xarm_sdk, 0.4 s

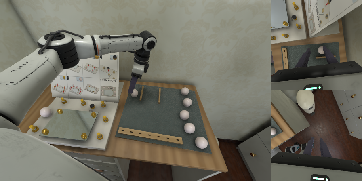R 356 -384 923, 0 0 -100, -35 -94 0, 27. L 551 259 924, -10 24 -96, 94 33 -1, 58. Base. Head 26 44. Camera 144 36 1344, 65 31 -70, 44 -90 0
right.set_servo_cartesian([355.7, -384.0, 923.0, 179.9, 0.0, -20.5])
right.set_gripper_position(182)
left.set_servo_cartesian([550.8, 258.9, 923.8, -179.1, -15.2, 109.0])
left.set_gripper_position(383)
base.move(0.0, 0.0, 0.0)
head.move(25.8, 44.1)

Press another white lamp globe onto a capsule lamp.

right.set_servo_cartesian([355.6, -384.0, 922.9, 179.9, 0.1, -20.5])
left.set_servo_cartesian([580.4, 251.9, 895.8, -179.9, -15.0, 108.9])
head.move(25.7, 44.1)
